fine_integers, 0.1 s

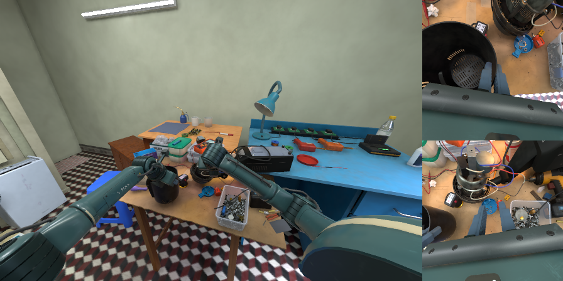R 549 -304 201, 57 -36 -74, -52 -85 1, 25. L 638 -144 132, 34 -50 -80, -85 -53 -3, 6. Camera 110 -45 575, 79 -44 -42, -49 -87 0
54914,-30440,20109,26525,-7473,10239,2498,63826,-14441,13247,23876,-13463,8170,624

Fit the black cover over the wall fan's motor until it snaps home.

54554,-30109,20755,26928,-6995,10974,6048,63769,-14349,18319,23759,-13330,8151,442
